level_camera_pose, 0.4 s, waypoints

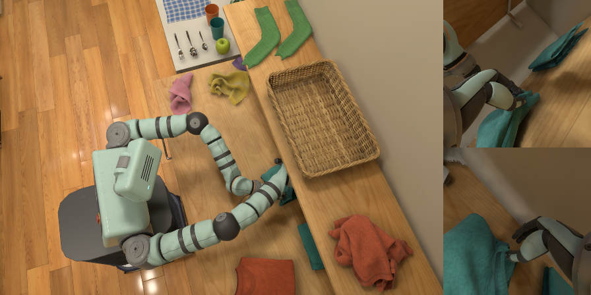R 288 1260 382, 2 100 2, 94 -3 34, 28, tips 13 19 105, 18 60 105, 3 60 105. L 197 1290 301, 56 83 -7, -82 56 8, 1, tips 13 -32 104, 18 -45 106, 3 -45 106. Base. Camera 2130, -3 93 38, 100 4 0
R572815345502600502594497534028t500500500i500500500m500500500 L549822325556583493418556508001t500500500i500500500m500500500 B500500500

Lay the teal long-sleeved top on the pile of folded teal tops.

R580819329502600501596497528028m500501500 L549823325556583493418556508000t503475488i498521490m501511494
